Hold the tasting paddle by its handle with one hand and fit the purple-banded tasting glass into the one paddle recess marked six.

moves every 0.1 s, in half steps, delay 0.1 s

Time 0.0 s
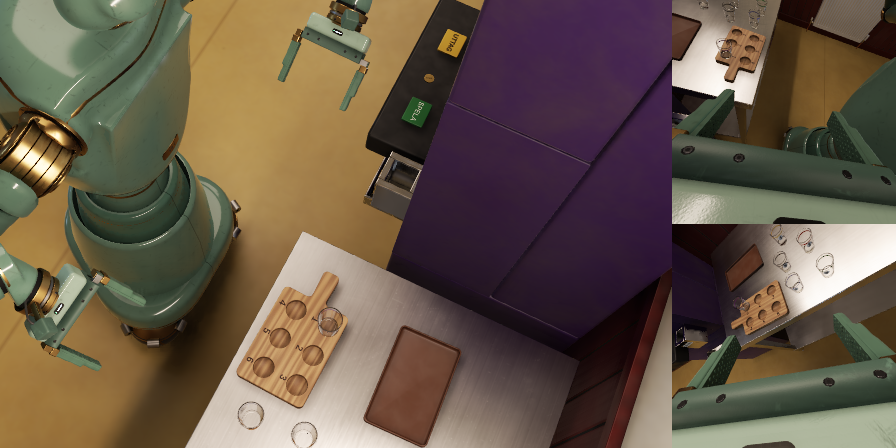C565 R433807342570568479445534424110e345821357 L507801451462557427409493542110e516803554

hold
R510506502499498499500 L499506490
R525514504497492500500 L499516474
R546528507496484498500 L500532455501500499500
R567542510490478495491 L500546433502502496489
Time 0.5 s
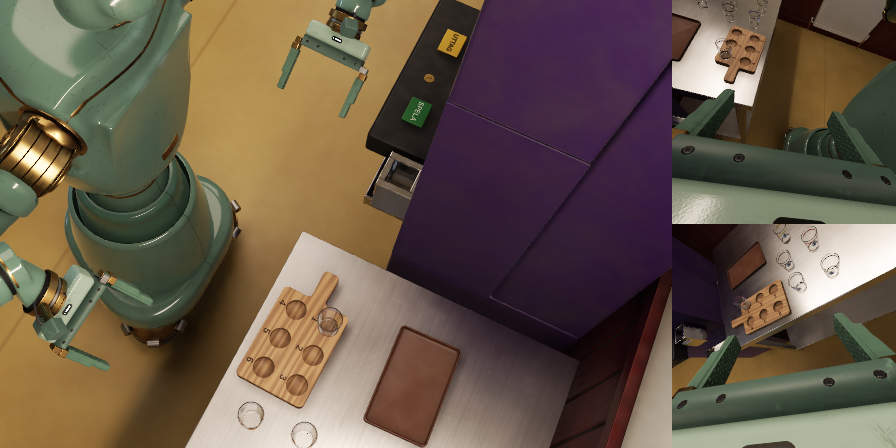C565 R437809342571568481448533421110e345821357 L507803447462557427409493542110e517804552

R580548512489472494500 L501556419502502496500
R580546515489466494487 L500560412502502496485
R576546516488466492500 L500562412502502496500
R573544516486466491494 L502564412503502495491
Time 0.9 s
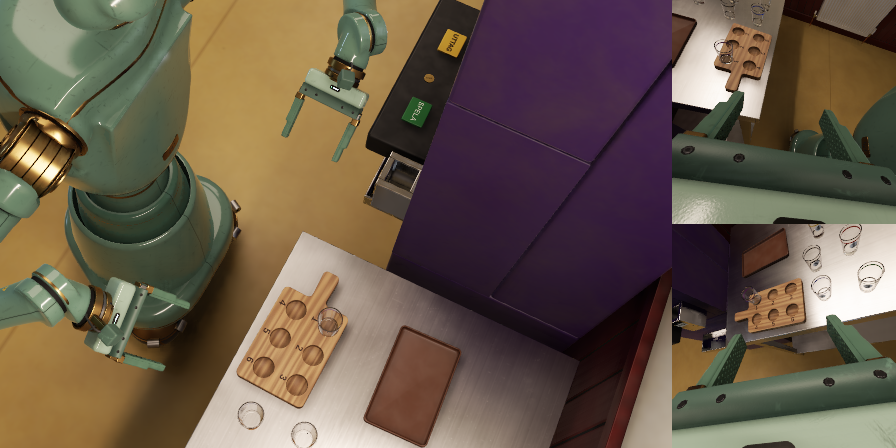C565 R452818344576565491465528411095e349821353 L507814432462559429410495543090e521809538

R570542515486466494500 L504564411502500493500
R568540517486466494493 L504564411502500493491
R568540517488464492500 L504566414502502496500
R568542517488464492494 L508566415502502496500
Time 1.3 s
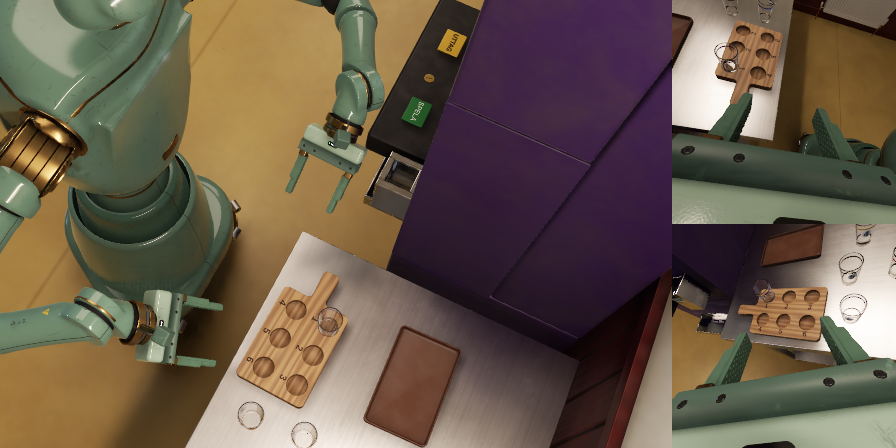C565 R470830348579561507494519402082e356816347 L508831410463562431411497545072e522814520

R557536513489470494500e545416460 L509558428502500496500
R542528511492478494500 L509544447502500496500
R532522509493484495500e557350474 L507536459
R531520505495486497500e566382484 L506532462500500497500
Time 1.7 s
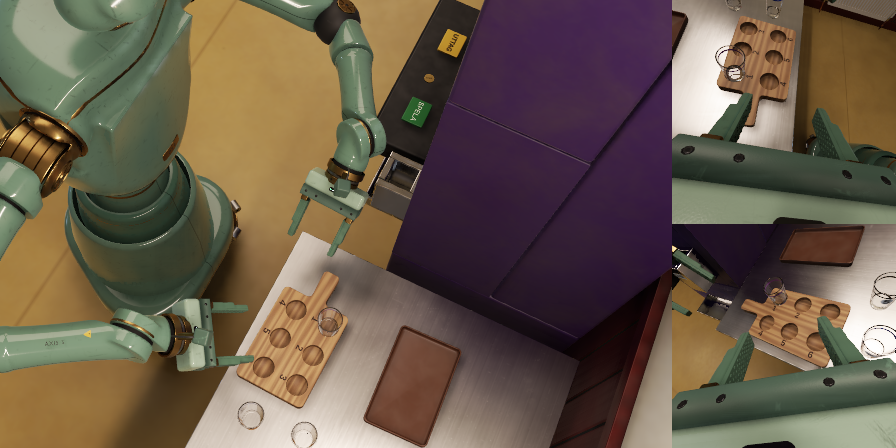C565 R482837351579559519515511402076e366796338 L509842395463564433412498547072e519817504

R542528511495482497500e573446486 L509536459500500497500
R554534513492480494500e577488485 L514542455
R558540518490476495500 L517548453500498497500
R565544522490476495500 L519544461
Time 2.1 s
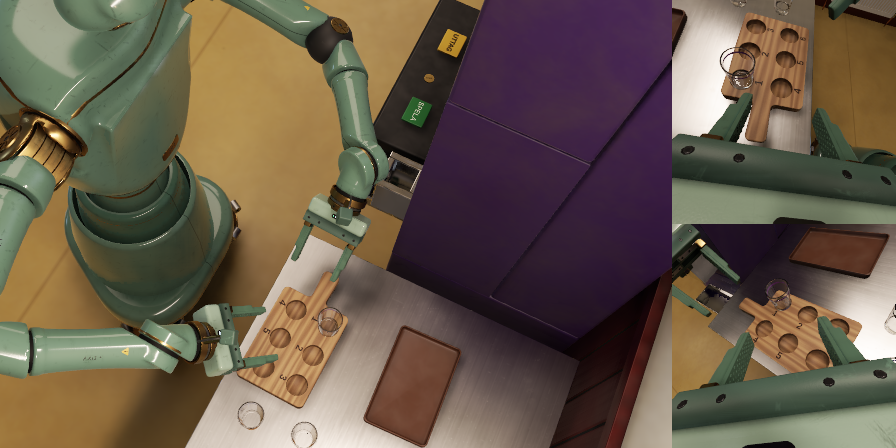C565 R491844353577558527529505404076e382780335 L511851386464565433412499547072e516819495

R572548524493480495500e592530496 L517534474
R562542525496488496500e578520500 L512520487
R543528521e561506505 L504508496
R522516513e532500503
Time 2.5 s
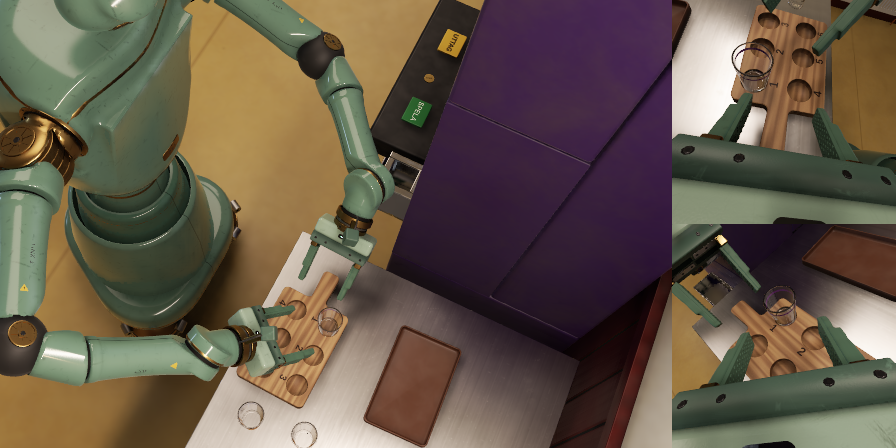C565 R505854358574558534541500409076e400786333 L515858381464565433412499547072e511821487

Re515500502
R501500501 L500498500
hold
L499500501
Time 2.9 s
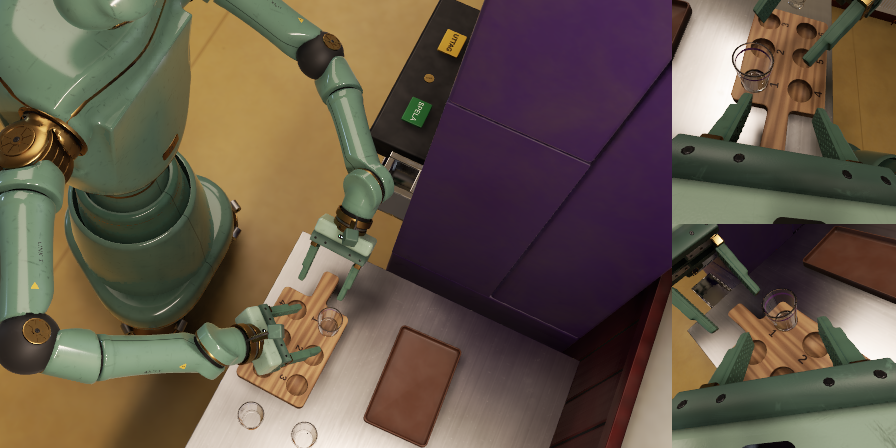C565 R507855359575558533541500409076e405786334 L515858381465565433412500547072e511820486

R508502503 L503508503
R519506510e525496504 L508520509
R529512514e546490510 L509530510
R537516518e559488515 L507536507500498500500
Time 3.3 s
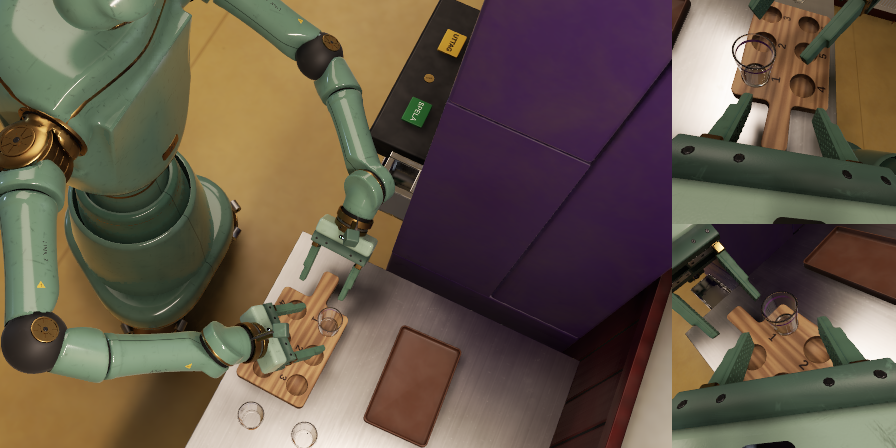C565 R509856359575558533541500409076e407786334 L515860382465565433412500547072e511822487

R539520519500500500500e561490518 L502532506
R533520516e557494519 L500528503
R528518513e548494518 L501518501
R521514511e539494516
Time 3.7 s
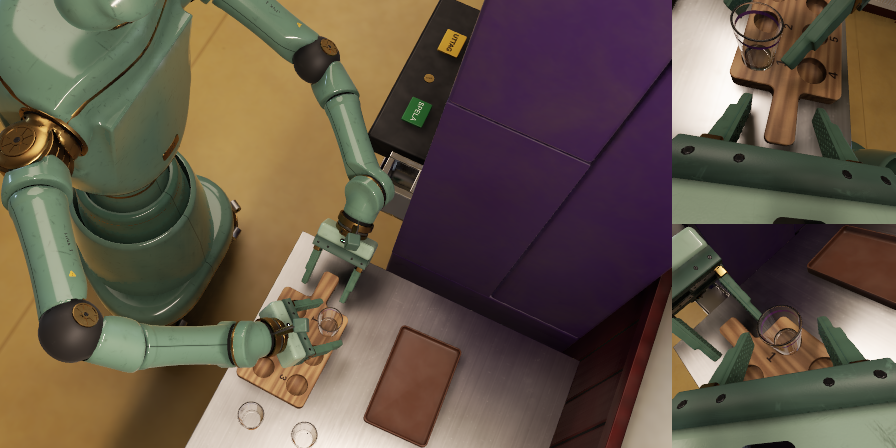C565 R517861363574558534541500409076e420784338 L516868383465565433411500546072e510825487

R514508506e526498511
Re510498505
hold
hold
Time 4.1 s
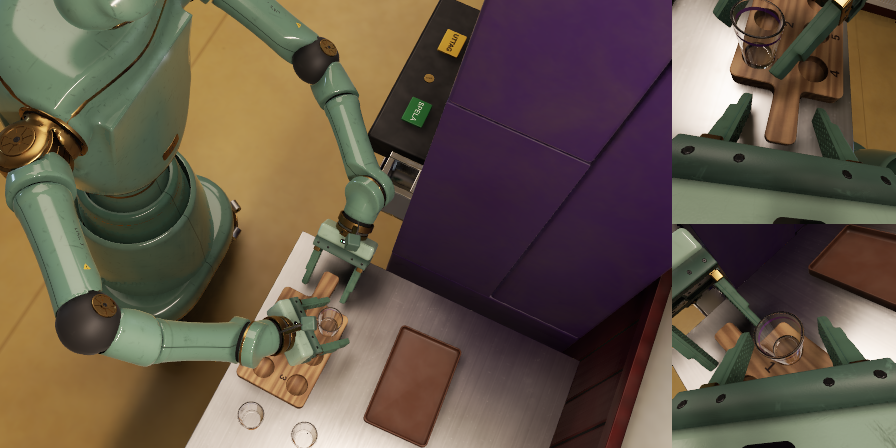C565 R521863364574558534541500409076e426783340 L517869383465565433411500546072e509825487

L499500501500500500460
L499500501500500500460
L500498500500500500460
L500498500500500500460
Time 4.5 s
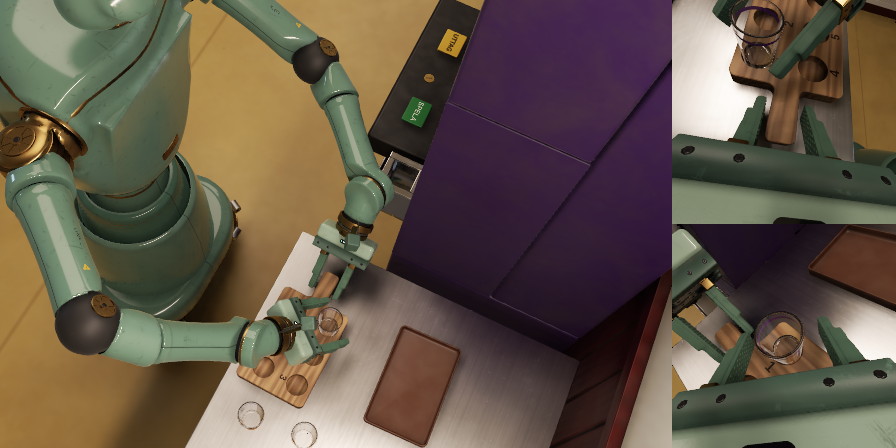C565 R521863364575558534541500409076e426783340 L516869383465566433411500546033e509825487

L500498500500500500490
L499498501500500500490
L499498501500500500490
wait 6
R499498501 L499496501
hold
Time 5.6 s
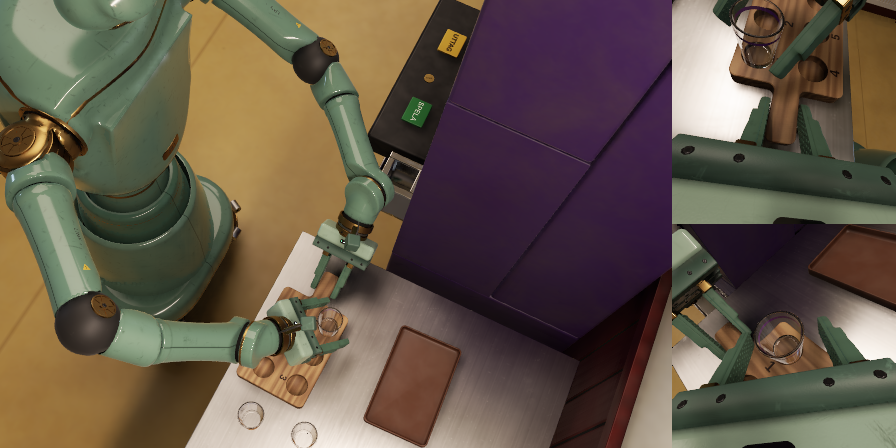C565 R521863364575558534541500409076e426783340 L517869383465566433411500546032e509825487

hold
R499498501
hold
R499498501500500500460
R499498501500500500460
R499498501500500500460
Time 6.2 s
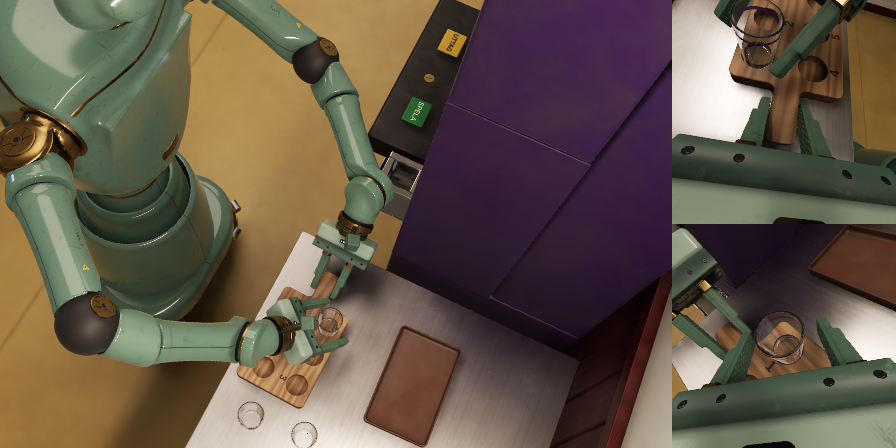C565 R521863365574558534541500409058e426783340 L517869383465566433411500546032e509825487

R499498501500500500490
R500498500500500500490
R500484500500500500490
R496468498500502500500
R478458487500510500500
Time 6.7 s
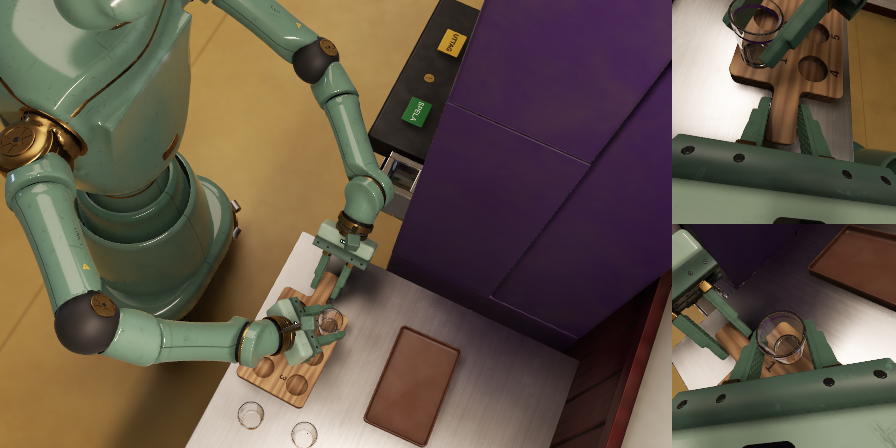C565 R521862364574558534541500409045e426781340 L517869383465566433411500546032e509825487

R456456472500520500500
R441466461500528500500
R435482456500534500500
R435494451500536500500e401548481 L497498500
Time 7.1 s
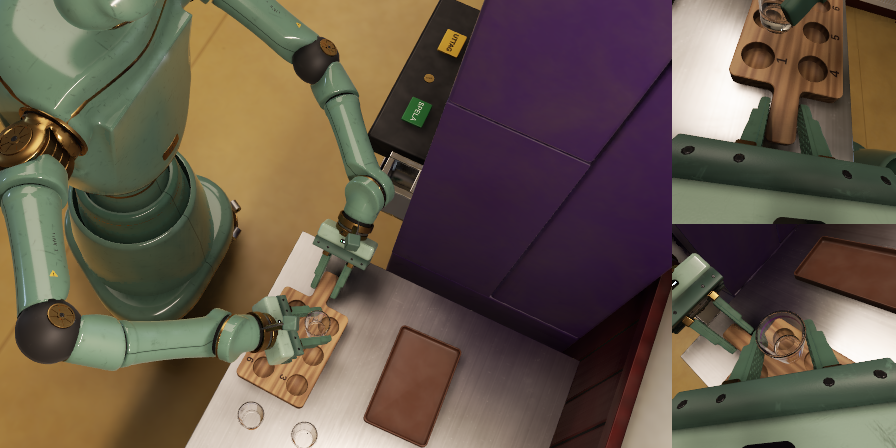C565 R514854360578558525531500405045e410781335 L517868383465566433411500546032e509825487

R435498448500536500500e420524494
R438504454501534499500e429518499 L499498501
R436514455501532499500e438516502
R452520467500522500500e457514503
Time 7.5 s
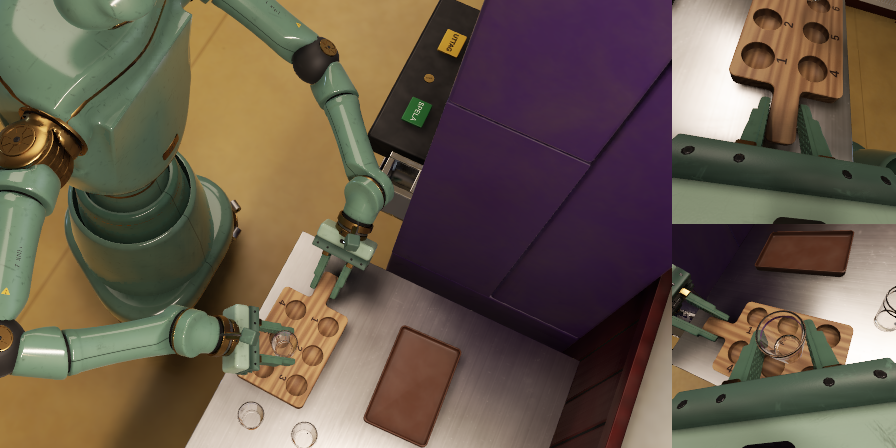C565 R500853349581558503504500400045e390789333 L516868383465566433411500546032e509825487

R473522481499510501500e483506502
R488516492e497498500
hold
R499500501500500500500
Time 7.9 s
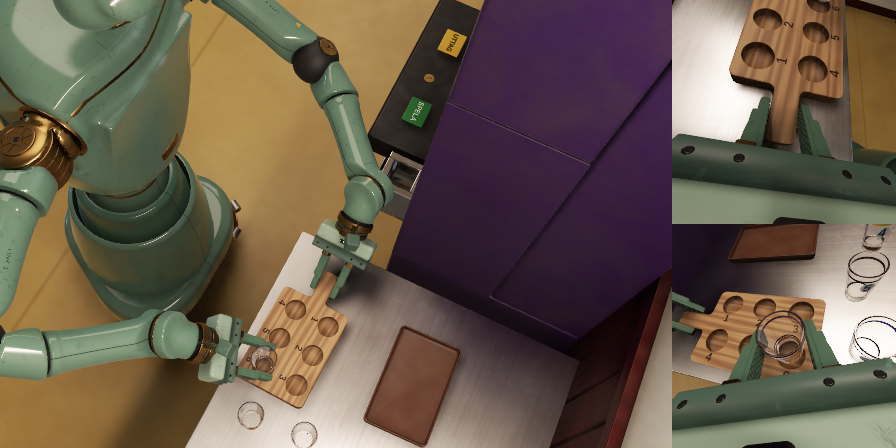C565 R491857343581558492490500401045e384791333 L516868383465566433411500546032e509825487

hold
hold
R499504501
R497510503
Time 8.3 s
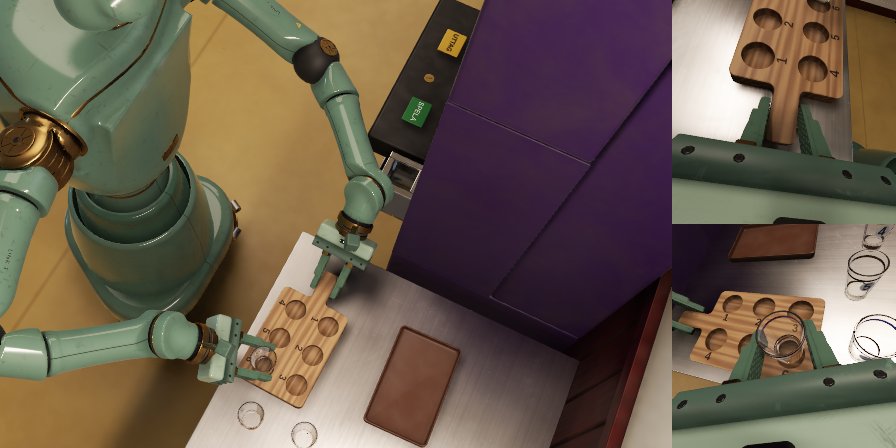C565 R490857343581558492490500401045e384791333 L516868383465566433411500546032e510825487

R497516503
R497518503
R499516501e514490498
R499514501e516494500
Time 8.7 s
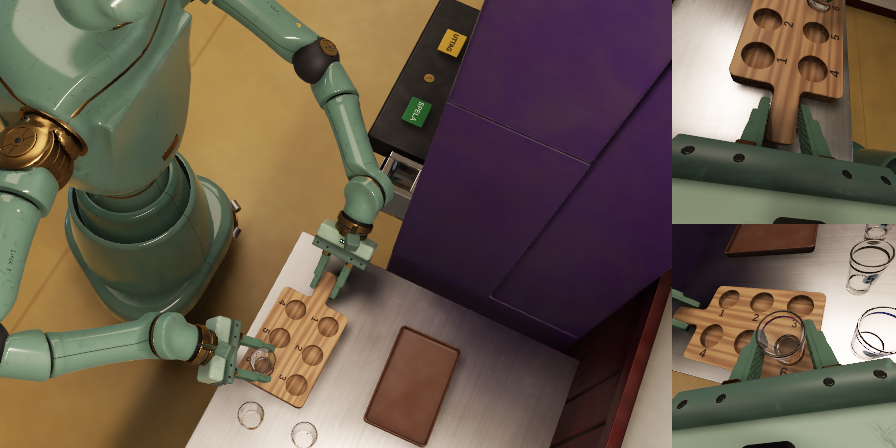C565 R490861343581558492490500401045e385792333 L516868383465566433411500546032e510825487

Re508500501
R499502501
hold
hold
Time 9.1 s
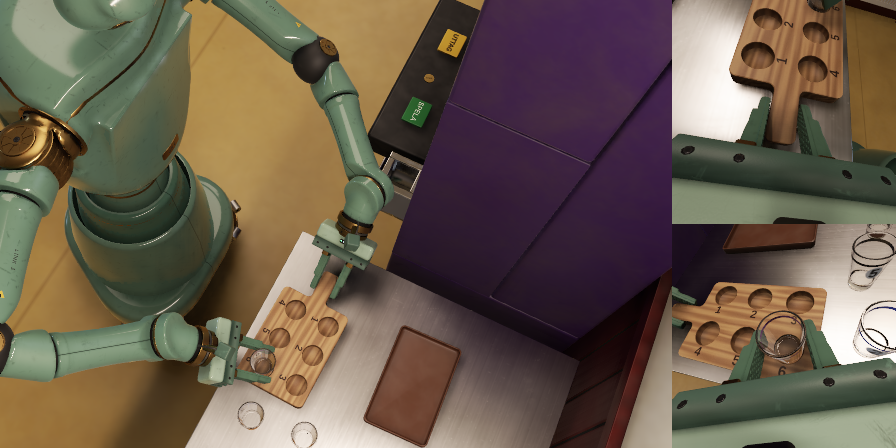C565 R490863343581558492490500400045e387791333 L516868383465566433411500546032e509825487

R499502501500500500531
hold
R500498500
hold
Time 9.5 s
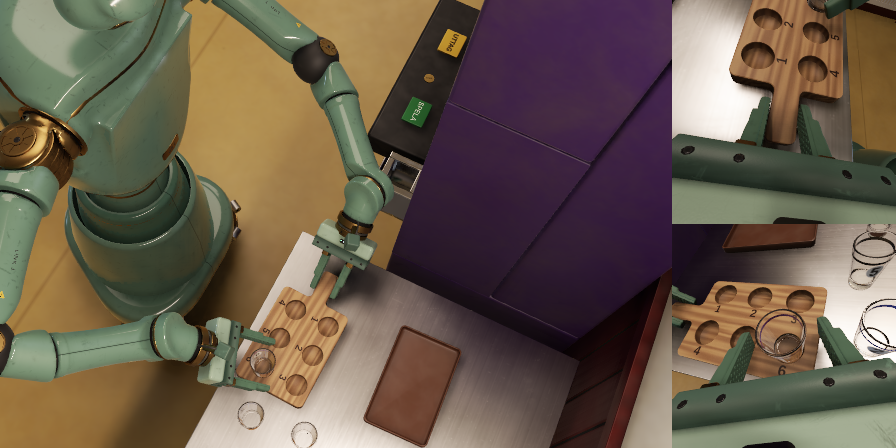C565 R490863343581557492490500400076e387791333 L516868383465565433411500546032e509825487

R494494502 L499498501500500500540
R483486502e486488502
R469472501e471476504
R456458502e446476508 Le501500501
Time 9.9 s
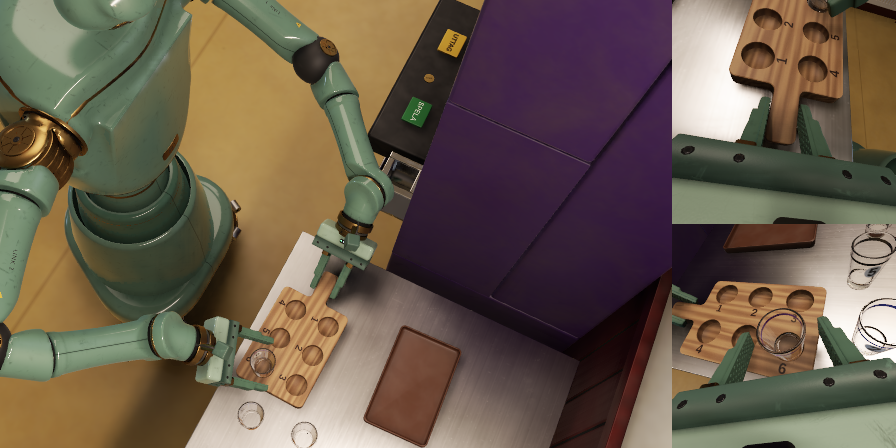C565 R489862344581558492490500400076e385790333 L516868383465566433411500546032e509825487

R453458504 L499496501
R464468505 L499488501
R473476503e458504510 L499484501e504496502
R479478503 L499484501
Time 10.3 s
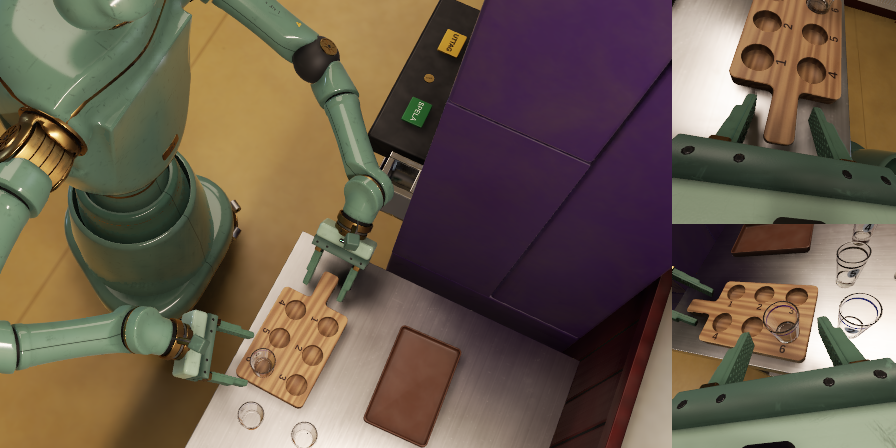C565 R480854344582557492490500401076e373788336 L516868383465565433411500546062e510825487

R480478504 L497482503
R476480503 L497482503
R470474502 L488470508
R457462503 L469444517
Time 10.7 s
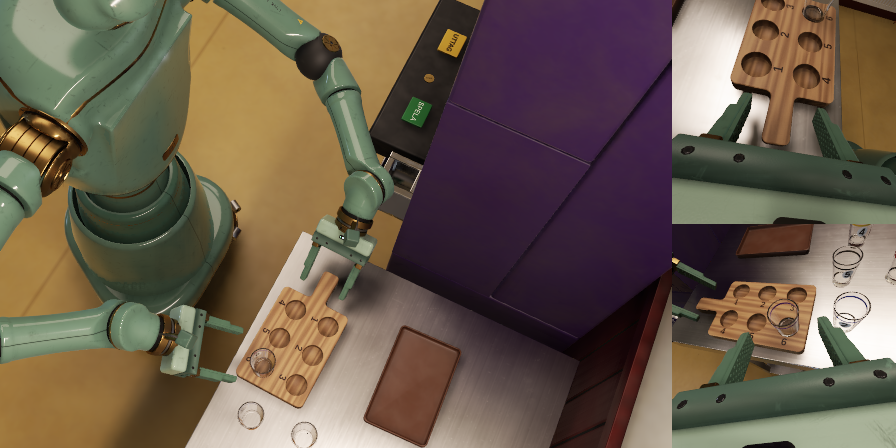C565 R475849345582557492490500400076e368783338 L516864383465566433411500546072e511824488

R453460504 L448430525
R463468503500502500500 L430438536
R477482501 L429456534
R490492501 L445472525
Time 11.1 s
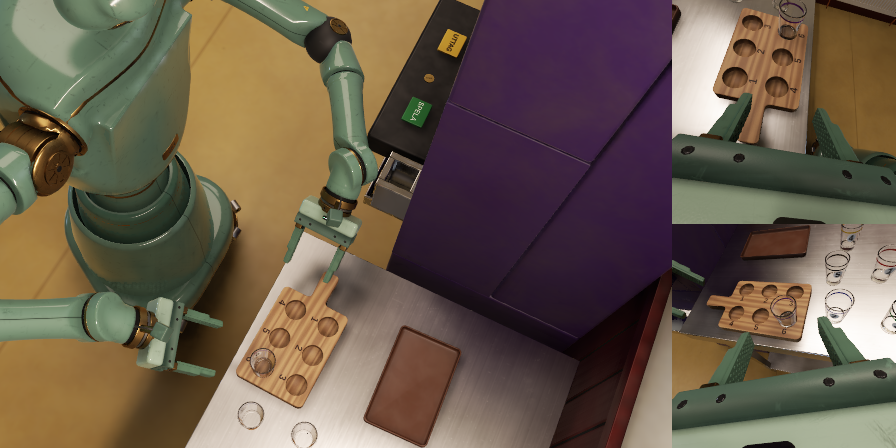C565 R467842346582557492490500401076e362770343 L505851388466566433411500545072e516821497

R499498501 L464484516
L483494507
L494498502
L499500501
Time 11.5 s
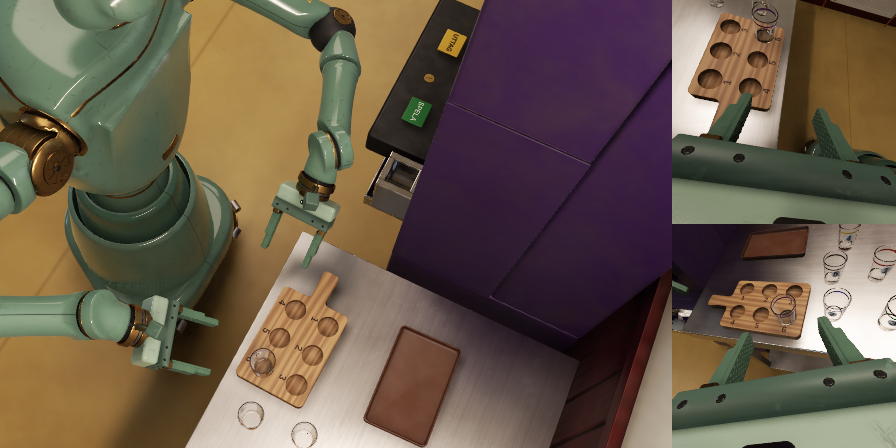C565 R466841346581557492490500401076e361769344 L497847392466566433411500545072e517820501

hold
hold
hold
L500500500
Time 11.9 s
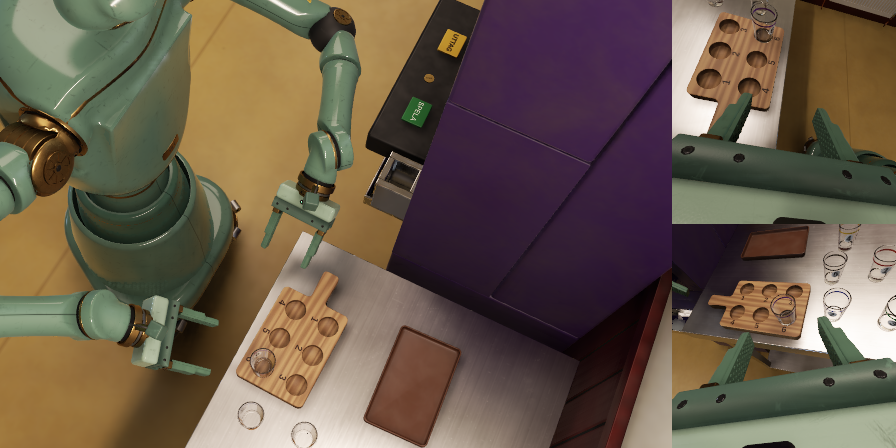C565 R466841346581557492490500401076e361769344 L497847392465565433411500546072e517820501

hold
hold
hold
hold
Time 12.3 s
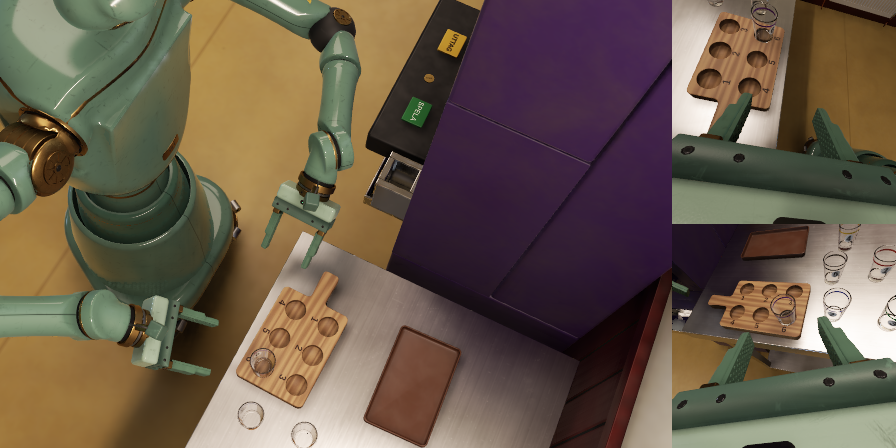C565 R466841346581557492490500401076e361769344 L497847392465565433411500546072e517820501

done
